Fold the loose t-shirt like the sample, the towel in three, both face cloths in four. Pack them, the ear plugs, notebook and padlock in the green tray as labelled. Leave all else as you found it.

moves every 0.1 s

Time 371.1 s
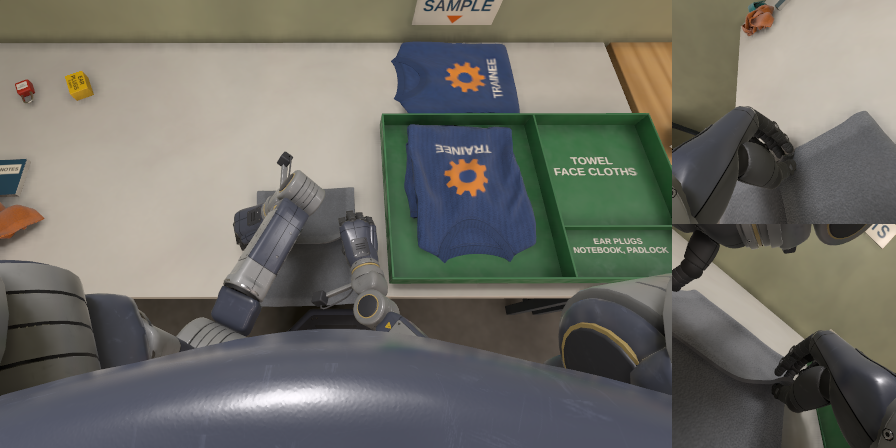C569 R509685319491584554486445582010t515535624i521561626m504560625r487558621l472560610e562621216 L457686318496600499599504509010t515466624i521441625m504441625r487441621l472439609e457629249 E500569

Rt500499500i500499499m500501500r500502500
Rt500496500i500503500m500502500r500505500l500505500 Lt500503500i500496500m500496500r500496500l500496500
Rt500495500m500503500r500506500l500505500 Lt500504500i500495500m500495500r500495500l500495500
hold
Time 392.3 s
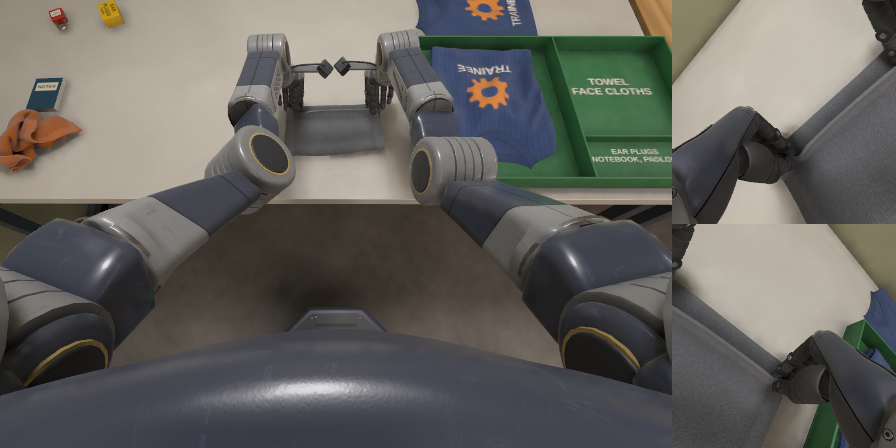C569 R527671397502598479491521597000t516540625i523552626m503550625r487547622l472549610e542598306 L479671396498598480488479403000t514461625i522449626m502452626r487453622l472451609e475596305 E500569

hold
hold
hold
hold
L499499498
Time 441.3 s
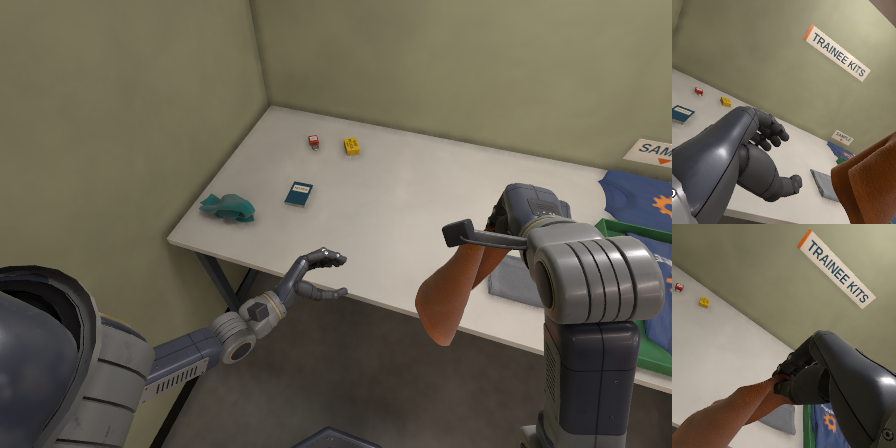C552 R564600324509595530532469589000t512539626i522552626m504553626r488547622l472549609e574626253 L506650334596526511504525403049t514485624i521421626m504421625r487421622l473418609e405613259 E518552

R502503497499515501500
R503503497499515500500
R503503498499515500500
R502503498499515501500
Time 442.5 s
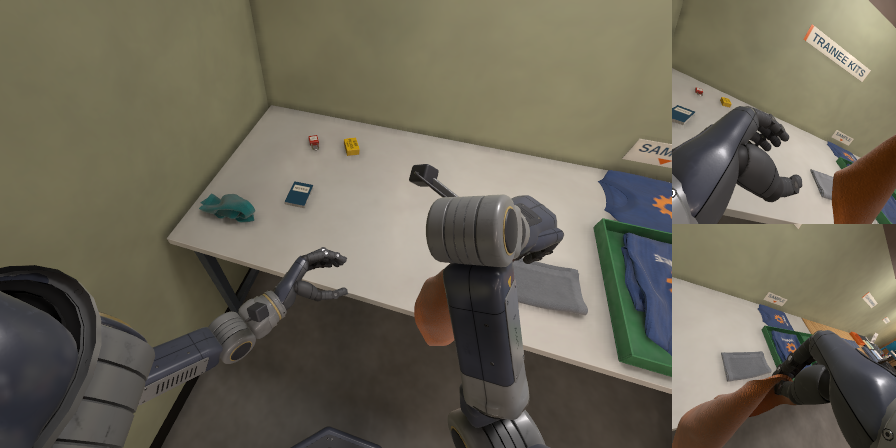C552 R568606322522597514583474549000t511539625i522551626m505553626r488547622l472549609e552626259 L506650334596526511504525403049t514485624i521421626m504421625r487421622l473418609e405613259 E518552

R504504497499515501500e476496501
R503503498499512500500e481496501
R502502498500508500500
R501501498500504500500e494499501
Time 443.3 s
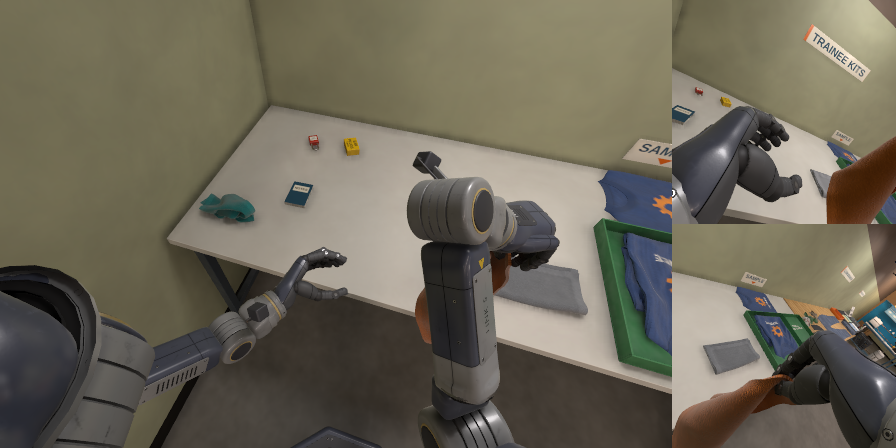C552 R569607322523597508591475532000t511539625i522551626m505553626r488547622l472549609e543624260 L506650334596526511504525403049t514485624i521421626m504421625r487421622l473418609e405613259 E518552

hold
hold
hold
hold
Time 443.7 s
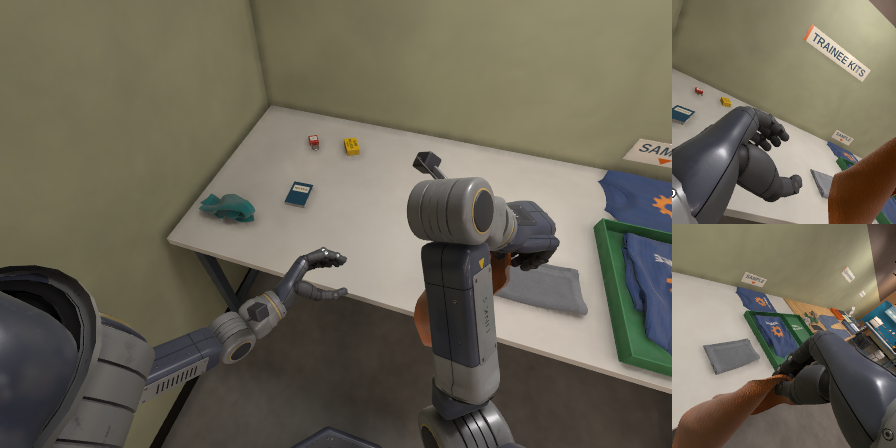C552 R569608322523597508591475532000t511539625i522551626m505553626r488547622l472549609e543624260 L506650334596526511504525403049t514485624i521421626m504421625r487421622l473418609e405613258 E518552

hold
hold
hold
hold
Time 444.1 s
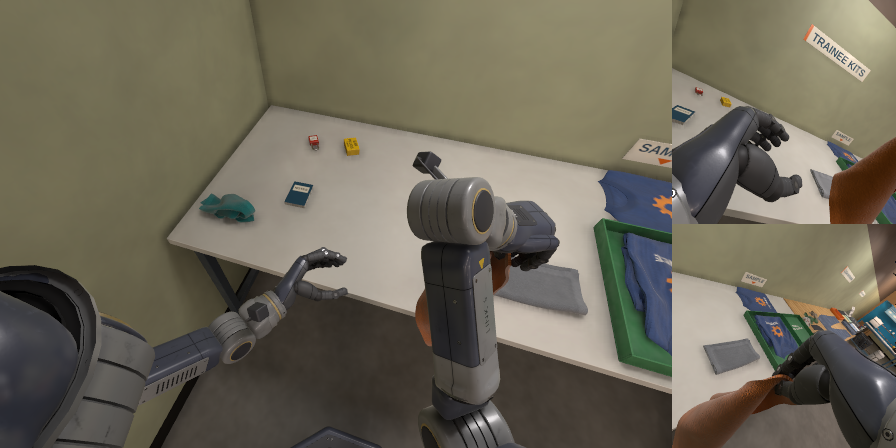C552 R569608322523597508591475532000t511539625i522551626m505553626r488547622l472549609e543624260 L506650334596526511504525403049t514485624i521421626m504421625r487421622l473418609e405613258 E518552

hold
hold
hold
hold
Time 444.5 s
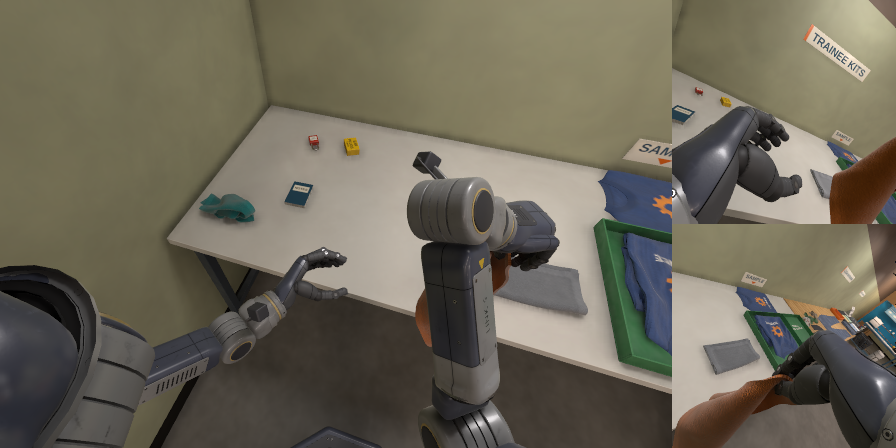C552 R569608322523597508591475532000t511539625i522551626m505553626r488547622l472549609e543624260 L506650334596526511504525403049t514485624i521421626m504421625r487421622l473418609e405613258 E518552

hold
hold
hold
hold
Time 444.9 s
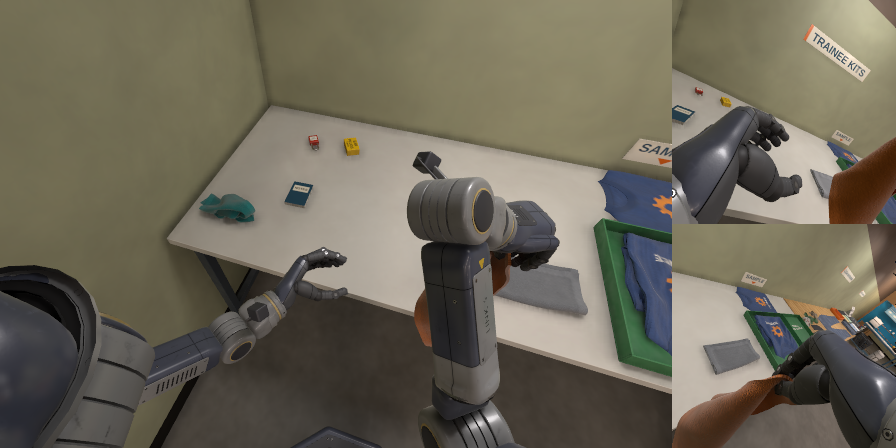C552 R569608322523597508591475532000t511539625i522551626m505553626r488547622l472549609e543624260 L506650334596526511504525403049t514485624i521421626m504421625r487421622l473418609e405613258 E518552

hold
hold
hold
hold
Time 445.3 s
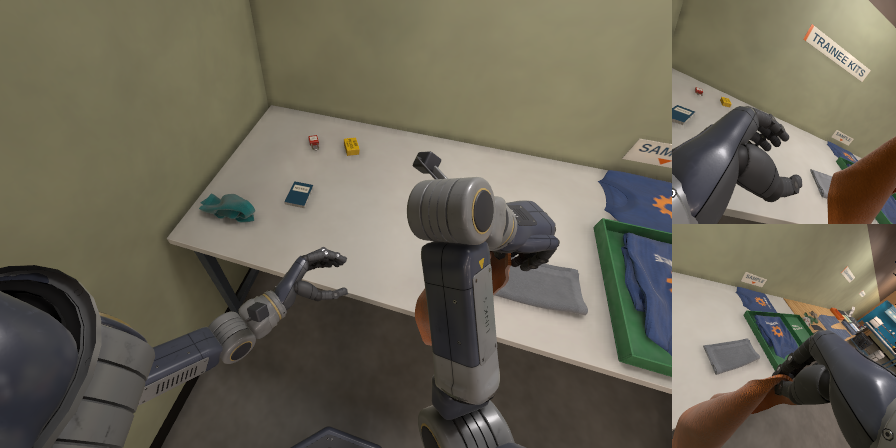C552 R569608322523597508591475532000t511539625i522551626m505553626r488547622l472549609e543624260 L506650334596526511504525403049t514485624i521421626m504421625r487421622l473418609e405613258 E518552

hold
hold
hold
hold
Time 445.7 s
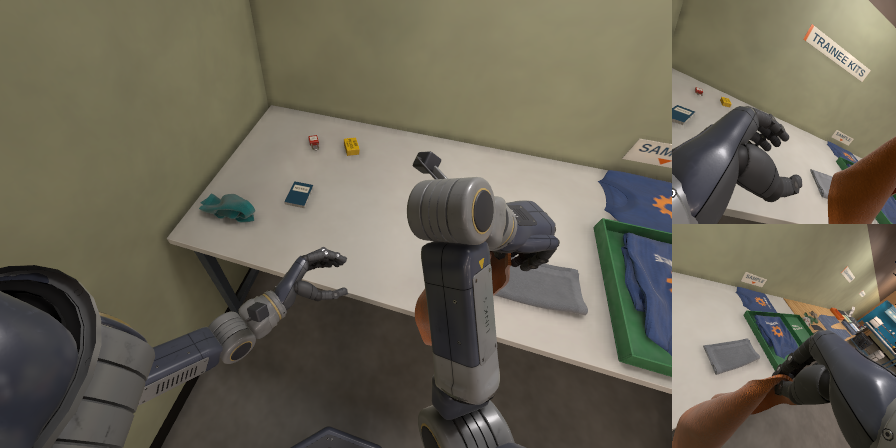C552 R569608322523597508591475532000t511539625i522551626m505553626r488547622l472549609e543624260 L506650334596526511504525403049t514485624i521421626m504421625r487421622l473418609e405613258 E518552

hold
hold
hold
hold
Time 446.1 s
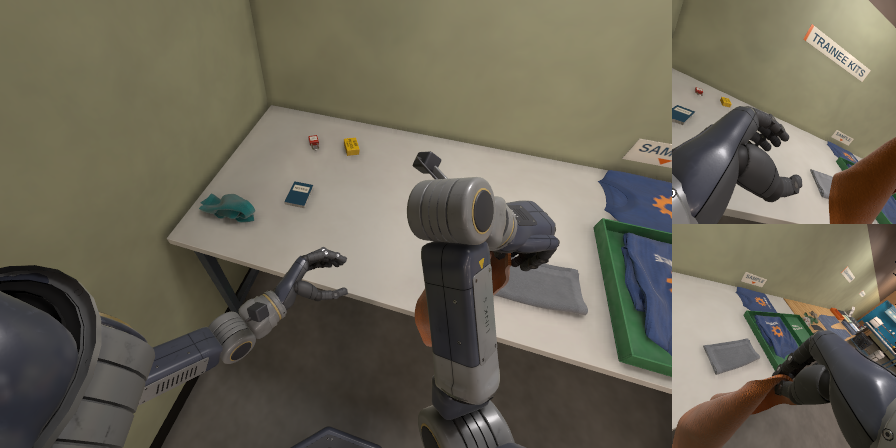C552 R569608322523597508591475532000t511539625i522551626m505553626r488547622l472549609e543624260 L506650334596526511504525403049t514485624i521421626m504421625r487421622l473418609e405613258 E518552

hold
hold
hold
hold
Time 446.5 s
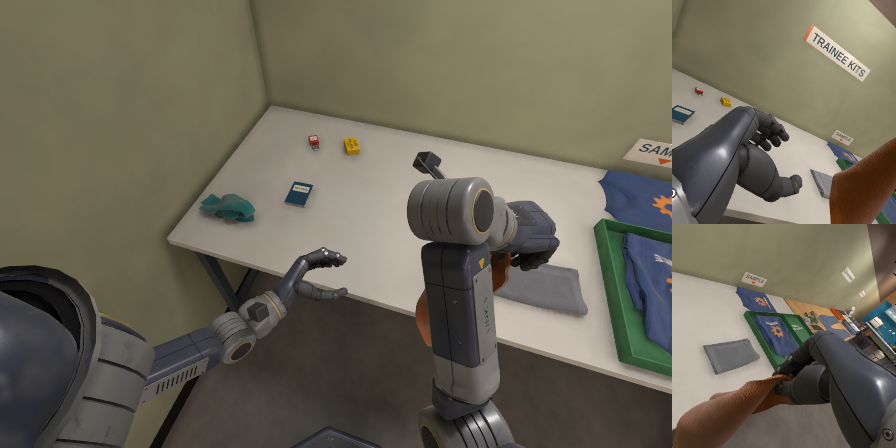C552 R569608322523597508591475532000t511539625i522551626m505553626r488547622l472549609e543624260 L506650334596526511504525403049t514485624i521421626m504421625r487421622l473418609e405613258 E518552

hold
R501499500500501500500 L504500495500500499500
R501499502500502501500e494497503 L509500491499499499500
R501500505500503501500e490495505 L514500488499497499500
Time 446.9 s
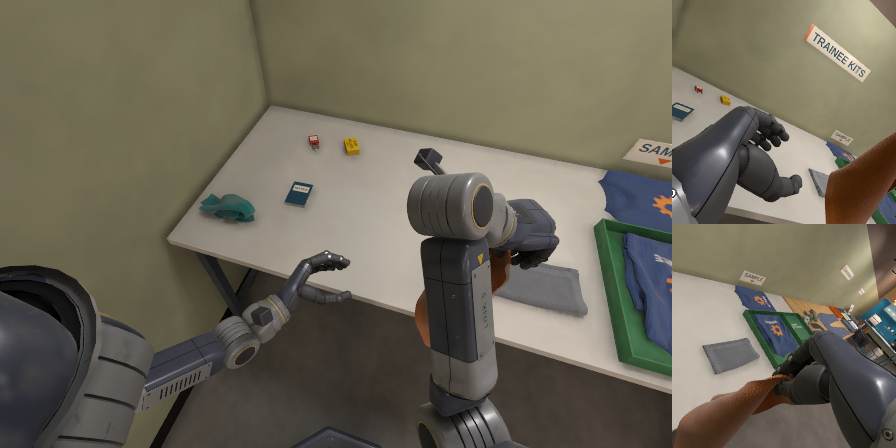C552 R569607323523597508592476530000t511539625i522551626m505554626r488547622l472549609e542624260 L508651331596525512506524403049t514485624i521421626m504421625r487421622l473418609e406614257 E518552

R500500508500503501500e491494506 L517499485499496499500i500501500l500501500
R500500509500503501500e492494508 L519499485498496499500
R500499509500503501500e491493508 L520500486498496499500t501498500m500501500r500501500
R500500509500504501500e491493508 L520500488498496498500t501499500
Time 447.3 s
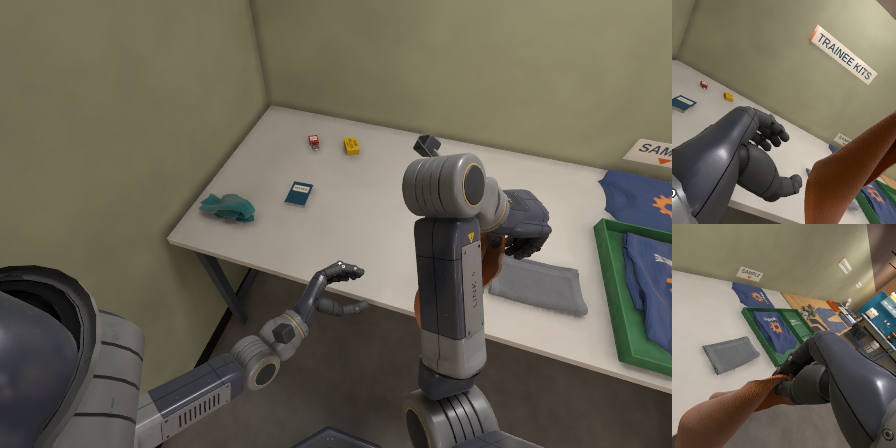C552 R569608327522597506594478526000t511539625i522551626m505554626r488547622l472549609e538621264 L516651326595524518513521403048t515485624i521422626m504422625r487421622l473419609e414619247 E518552

R499500509500504501500e491492507 L520500489498497498500t500499500i500501500
R499500509500503501500e492492507 L520500489498497499500
R500500510500503501500e492492508 L520500489498496499500t500499500i500501500r500501500l500501500
R500500510500504501500e491492508 L520500490498496499500m500501500
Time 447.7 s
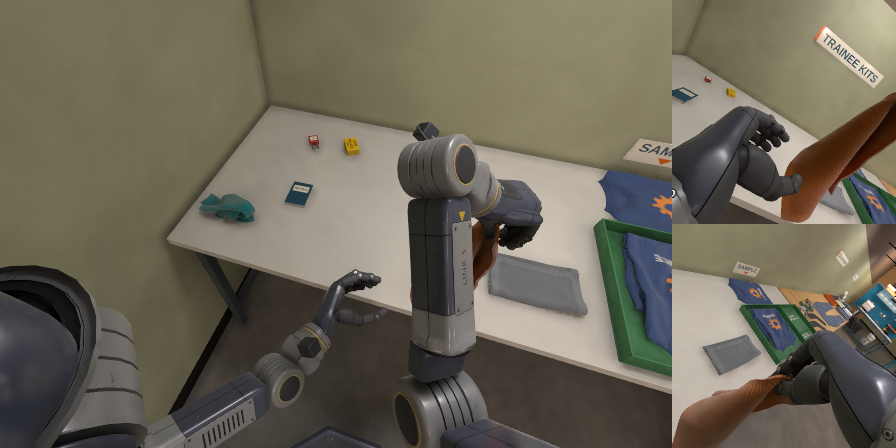C552 R569608332520598504596479521000t510539625i522551626m505554626r488547622l472549609e535618267 L525651322595522523519518403046t515484624i521423626m504422625r487422622l473420609e423622240 E518552

R499499509500504501500e491491508 L521500491498497499500i500501500l500501500
R498499510500503501500e492490508 L521501493498497499500
R499500510500503501500e492490508 L521501495499497499500r500501500l500501500
R499500510500504501500e492490508 L521501496499498499500t500499500m500501500
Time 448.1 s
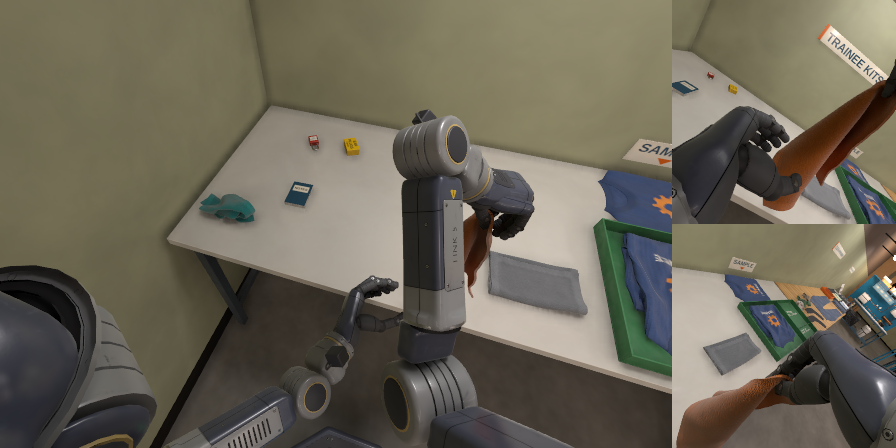C552 R568608337519598503597481515000t510539625i522551626m505554626r488547622l472549609e531613270 L534651320594521527524515404045t515483624i521423626m504423625r487423622l473421609e431626237 E518552

R498500510501504501500e492489508 L522500497498498499500i500501500l500501500
R498500511501504501500e492489508 L522501498497497499500
R498500511500504501500e492488508 L522501499498497499500r500501500l500501500
R498500510500504500500e493487509 L523501501498497499500t500499500m500501500
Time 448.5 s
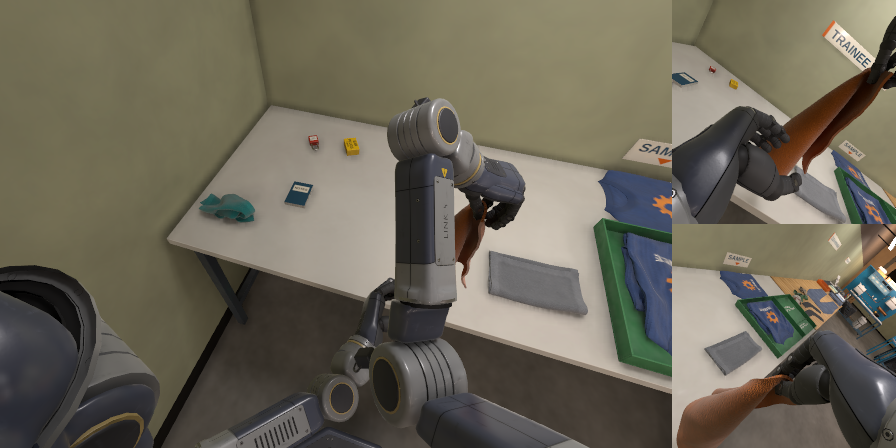C552 R567608342518598502598482509000t510539625i522550626m505554626r488547622l472549609e527608274 L544652319593521530528511405044t515483624i521424626m504424625r487423622l473422609e439629239 E518552

R497500510500503501500e493488508 L522501502498498499500
R498500508500502501500t508534485e494489507 L518501502498498499500
R498499506500502500500e495491505 L513500501
R499499502e497495503 L506500500
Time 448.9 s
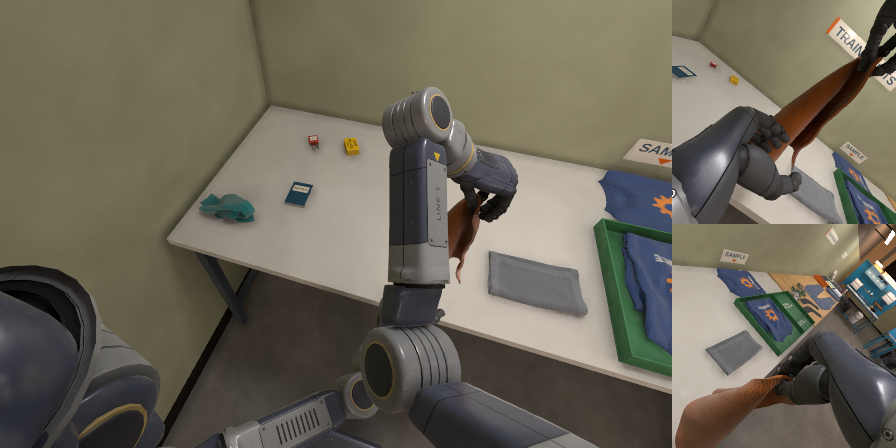C552 R566609346518598501598482506000t510539625i522550626m505554626r488547622l472549609e524604277 L551652321593520532531508405043t515482624i521424626m504425625r487424622l472422609e444631245 E518552

hold
L500499498
hold
hold
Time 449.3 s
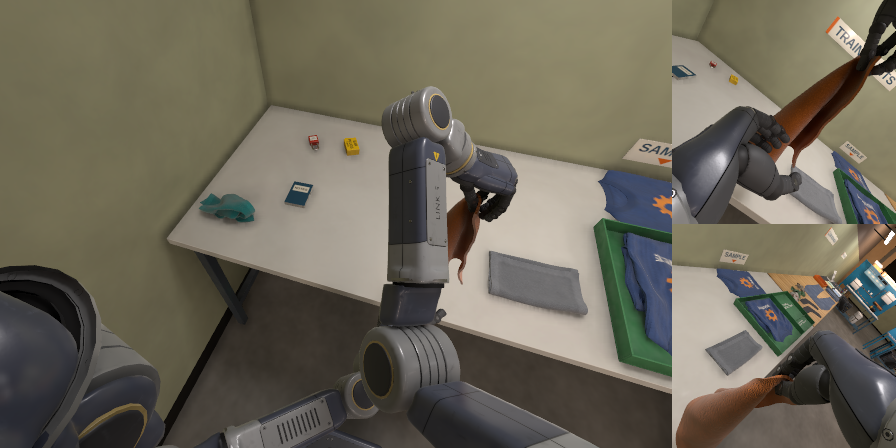C552 R566609346518598501598482506000t510539625i522550626m505554626r488547622l472549609e524604277 L551652321593520532531508405043t515482624i521424626m504425625r487424622l472422609e445631245 E518552

hold
L500500499
hold
hold
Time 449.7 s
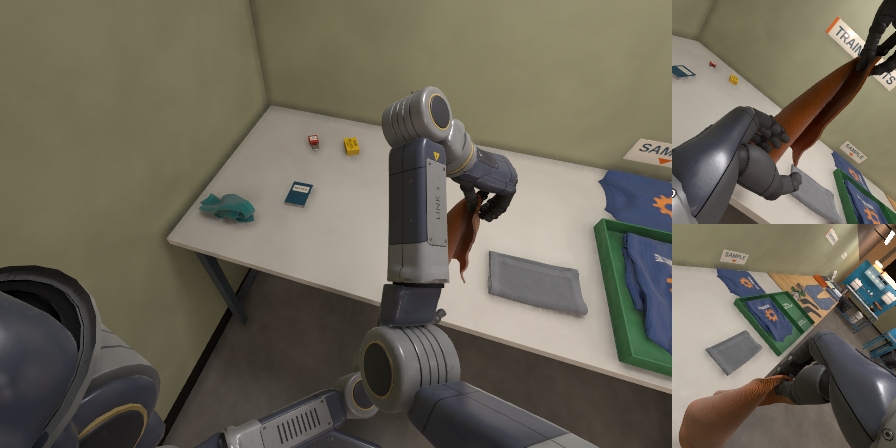C552 R566609346518598501598482506000t510539625i522550626m505554626r488547622l472549609e524604277 L551652321593520532531508405043t515482624i521424626m504425625r487424622l472422609e445631245 E518552

hold
hold
hold
hold
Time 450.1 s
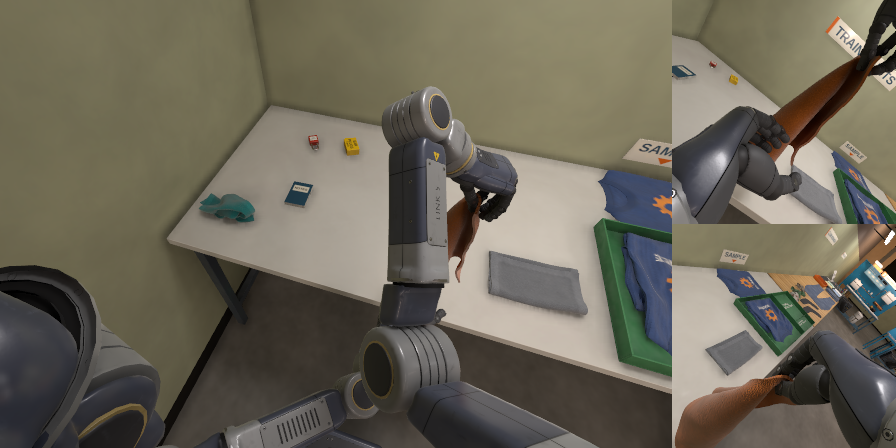C552 R566609346518598501598482506000t510539625i522550626m505554626r488547622l472549609e524604277 L551652321593520532531508405043t515482624i521424626m504425625r487424622l472422609e445631245 E518552

hold
hold
hold
hold
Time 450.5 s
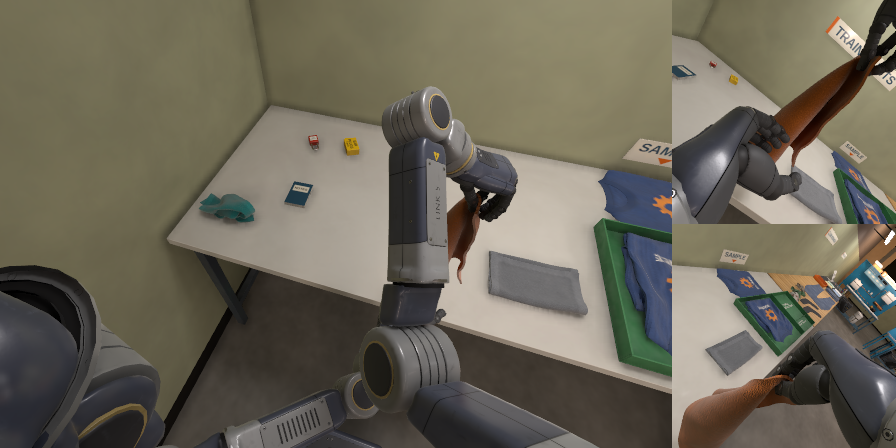C552 R566609346518598501598482506000t510539625i522550626m505554626r488547622l472549609e524604277 L551652321593520532531508405043t515482624i521424626m504425625r487424622l472422609e445631245 E518552

hold
hold
hold
hold
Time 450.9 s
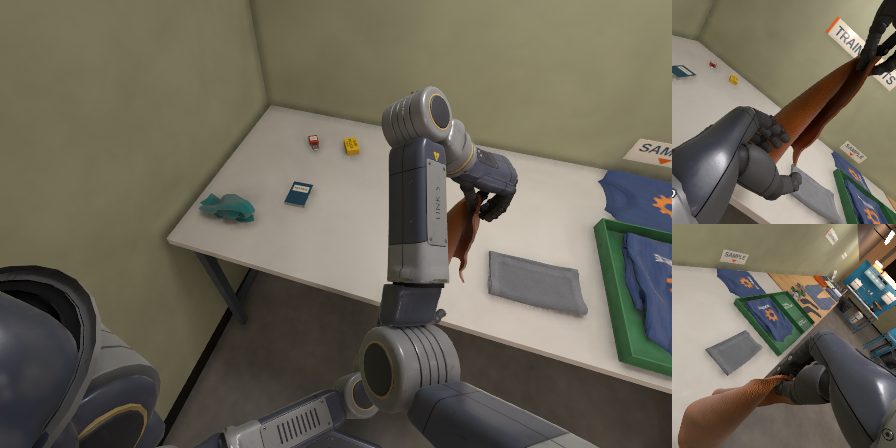C552 R566609346518598501598482506000t510539625i522550626m505554626r488547622l472549609e524604277 L551652321593520532531508405043t515482624i521424626m504425625r487424622l472422609e445631245 E518552

hold
hold
hold
hold
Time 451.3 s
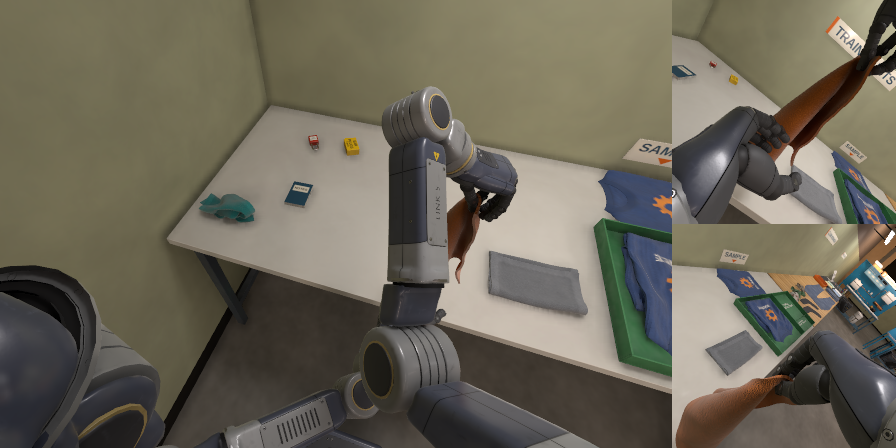C552 R566609346518598501598482506000t510539625i522550626m505554626r488547622l472549609e524604277 L551652321593520532531508405043t515482624i521424626m504425625r487424622l472422609e445631245 E518552

hold
hold
hold
hold
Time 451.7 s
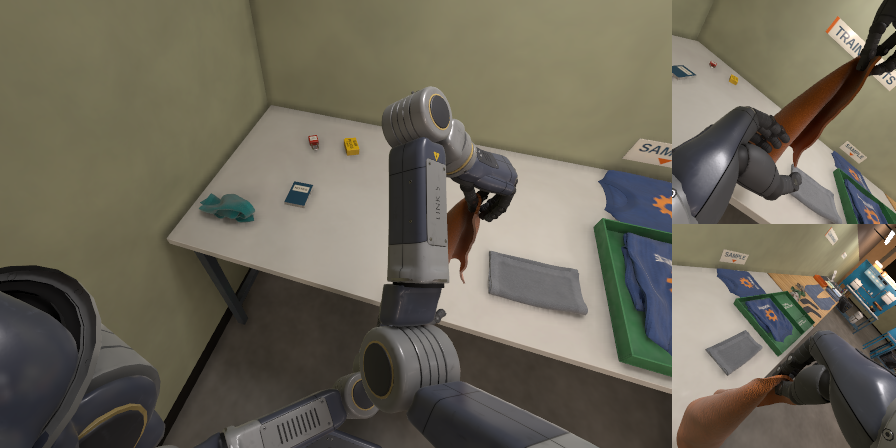C552 R566609346518598501598482506000t510539625i522550626m505554626r488547622l472549609e524604277 L551652321593520532531508405043t515482624i521424626m504425625r487424622l472422609e445631245 E518552

hold
hold
hold
hold
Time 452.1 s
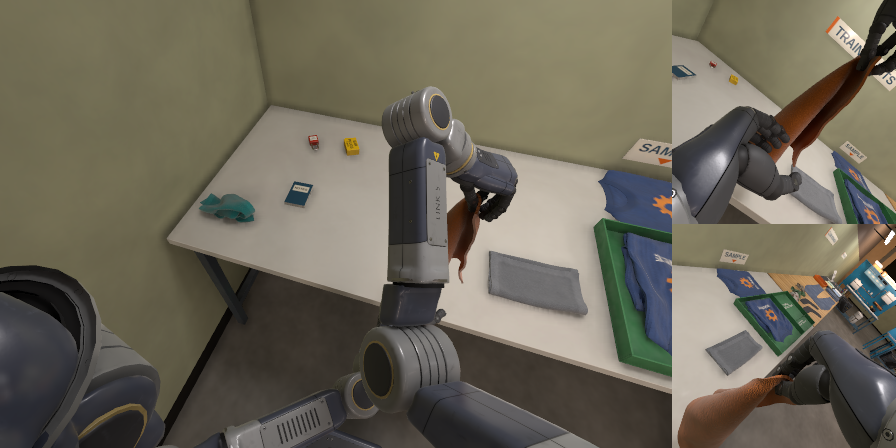C552 R566609346518598501598482506000t510539625i522550626m505554626r488547622l472549609e524604277 L551652321593520532531508405043t515482624i521424626m504425625r487424622l472422609e445631245 E518552

hold
hold
hold
hold
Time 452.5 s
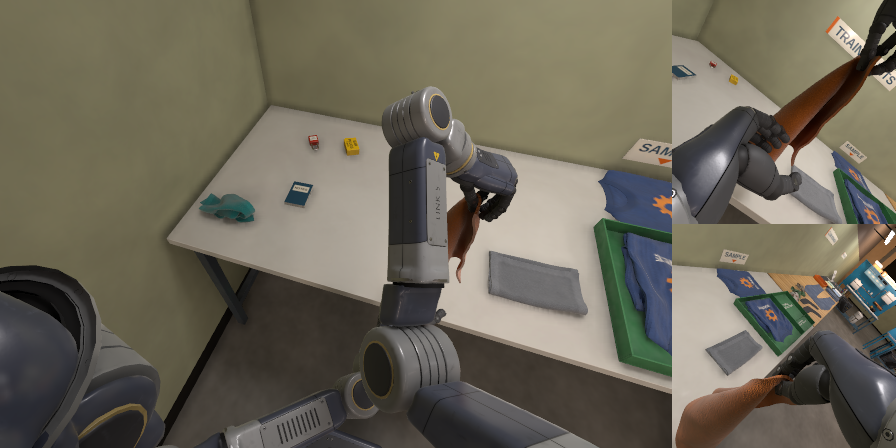C552 R566609346518598501598482506000t510539625i522550626m505554626r488547622l472549609e524604277 L551652321593520532531508405043t515482624i521424626m504425625r487424622l472422609e445631245 E518552

hold
hold
hold
hold
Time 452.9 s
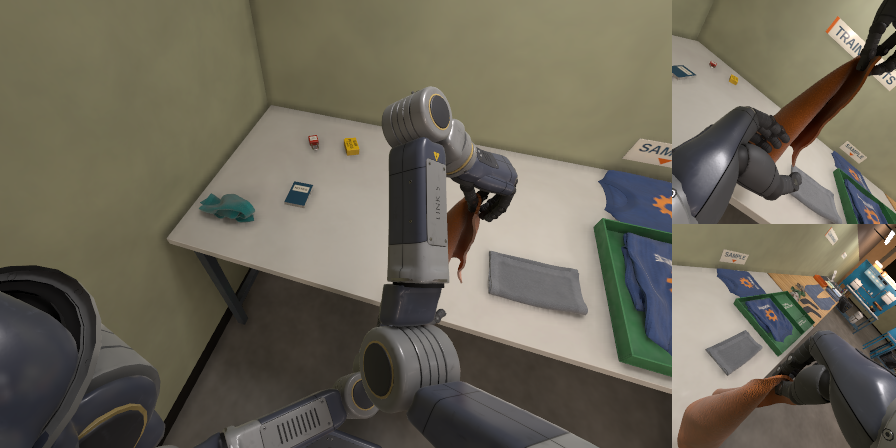C552 R566609346518598501598482506000t510539625i522550626m505554626r488547622l472549609e524604277 L551652321593520532531508405043t515482624i521424626m504425625r487424622l472422609e445631245 E518552

hold
hold
R500499499500502501500 L501501500500498500500
R499498499500504501500e495492503 L502503501500497500500m500499500
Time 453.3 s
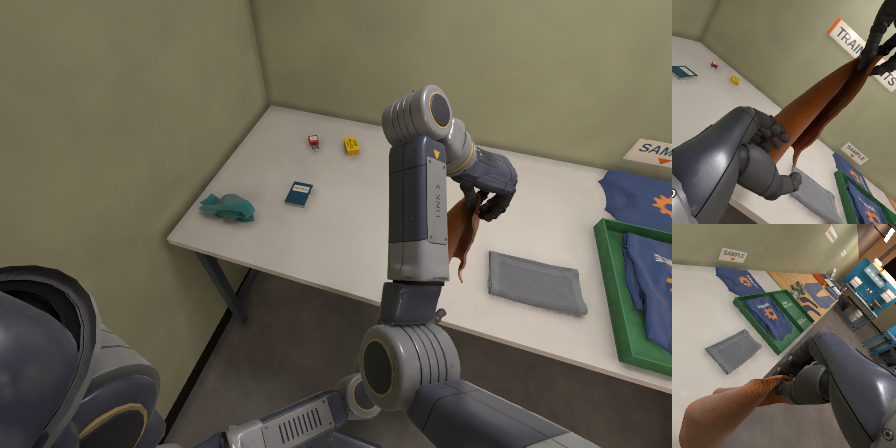C552 R566608346517599501599483503000t510539625i522550626m505554626r488547622l472549609e524603277 L551653321592520534533508406043t515482624i521424626m504425625r487424622l472422609e445631246 E518552

R498497499500505501500e492489503 L504505502501496499500
R497496499500506501500 L505506503501495498500t500501500i500499500r500499500l500499500
R498495499501507501500e494488506 L506508504501495498500
R499496498500507501500e492487505 L506508504501495499500
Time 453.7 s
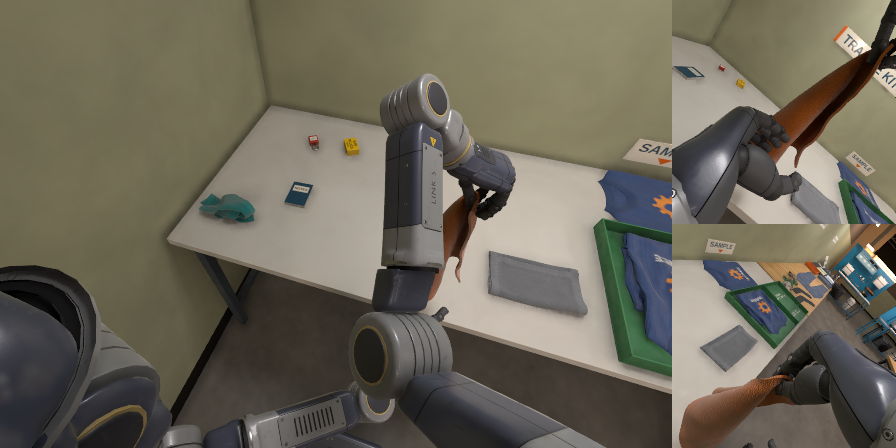C552 R565607346515599500599485494000t510539625i522550626m505554626r488547622l472549609e521599279 L553656323590517540539509408044t515483624i521424626m504424625r487423622l472421609e448633252 E518552

R498496498500507501500e494487506 L505507503501494499500
R497496498500508501500e496487506 L505507504501494499500t500501500m500499500l500499500
R497496499500508501500e496486506 L505507504500495499500
R498496499500507501500e496486506 L505507503500495499500
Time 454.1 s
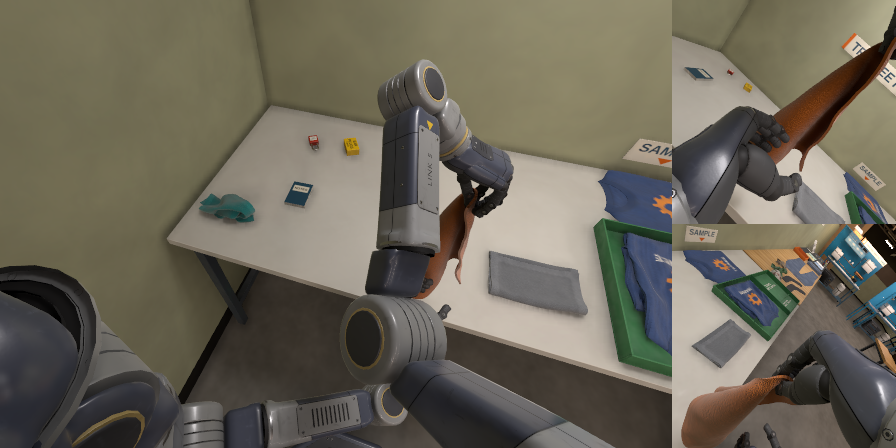C552 R563606346514599498598486483000t510539625i522550626m505554626r488547622l472549609e519593281 L555659326586516548547509412045t515483624i521423626m504423625r487423622l472420609e453633260 E518552

R498497498500505501500e497490504 L504505502501495499500
R498497498500504500500 L503503502501497499500
hold
L500500499500499500500
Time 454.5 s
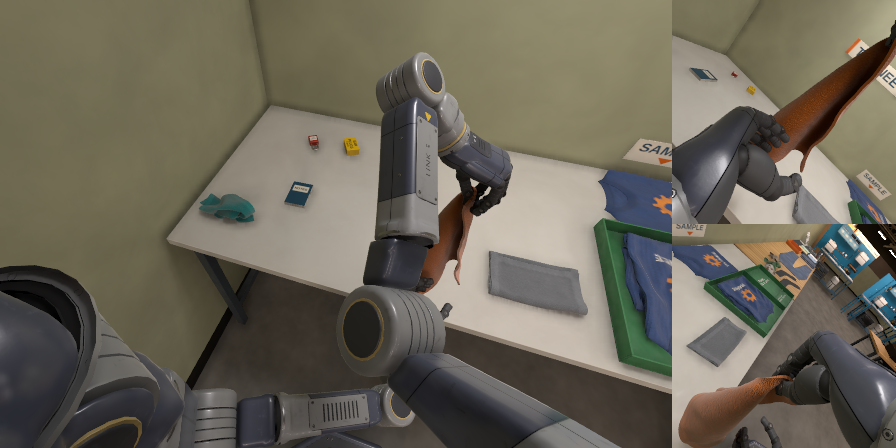C552 R563605346513599497597486478000t510539625i522550626m505554626r488547622l472549609e518590282 L556660327585514552551509414045t515483624i521423626m504423625r487423622l472420609e456633264 E518552

hold
hold
hold
hold
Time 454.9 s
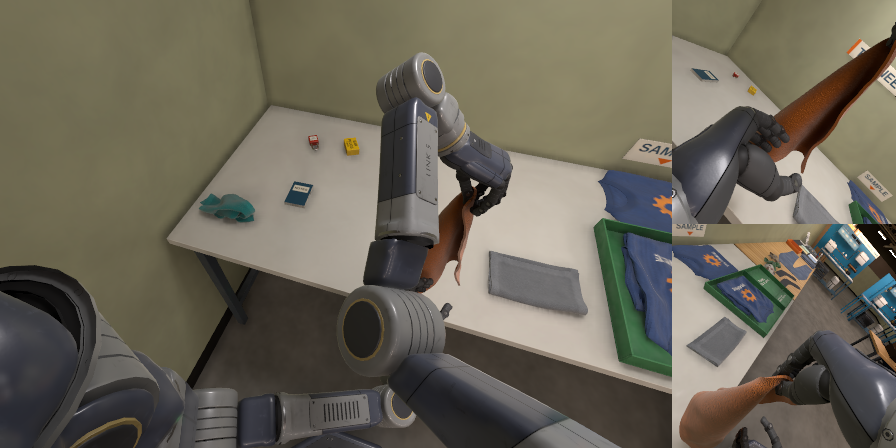C552 R563605346513599497597486478000t510539625i522550626m505554626r488547622l472549609e518590282 L556660327584514552551509415045t515483624i521423626m504423625r487423622l472420609e456633265 E518552

hold
hold
hold
hold
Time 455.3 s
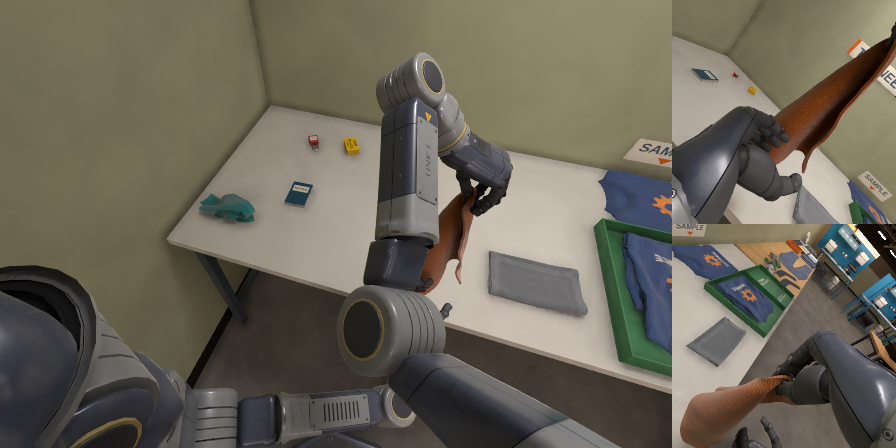C552 R563605346513599497597486478000t510539625i522550626m505554626r488547622l472549609e518590282 L556660327584514552551509415045t515483624i521423626m504423625r487423622l472420609e456633265 E518552

hold
hold
hold
hold
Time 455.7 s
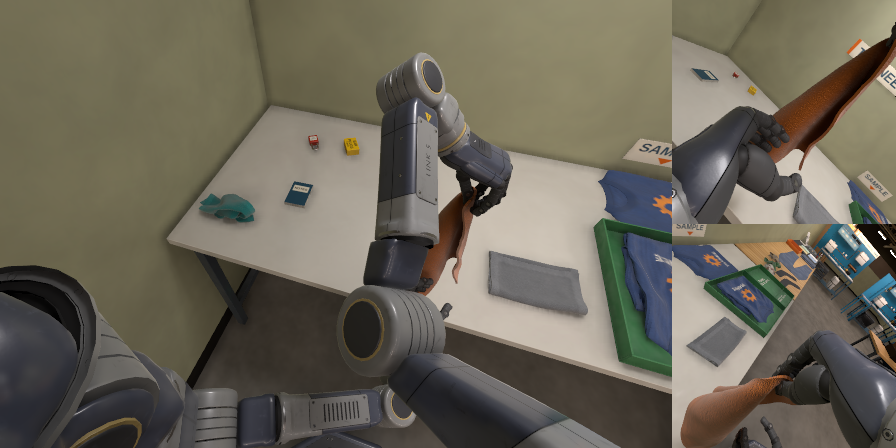C552 R563605346513599497597486478000t510539625i522550626m505554626r488547622l472549609e518590282 L556660327584514552551509415045t515483624i521423626m504423625r487423622l472420609e456633265 E518552

hold
hold
L504501501499500499500
L507501503t500499500i500501500r500501500l500501500
